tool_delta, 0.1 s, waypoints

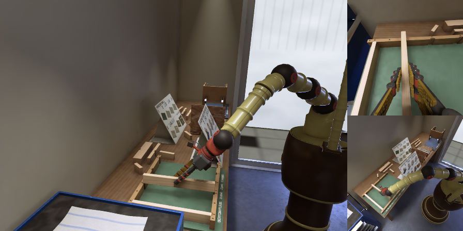R 36 605 976, -63 76 14, 22 1 97, 18. Base. Camera 1506, 1 30 95, 100 -2 0

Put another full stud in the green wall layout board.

R496502505500499500490 B500500500
